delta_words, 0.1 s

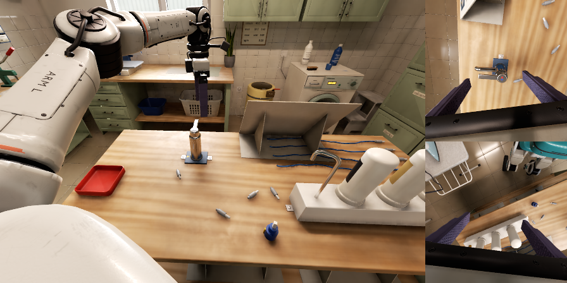R 420 51 44, 0 100 0, -82 0 58, 128. L -43 274 576, 0 100 0, 19 0 -98, 128. Head 35 38. Camera 531, 0 62 79, 100 0 0

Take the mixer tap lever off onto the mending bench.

R right 0 L ccw 26
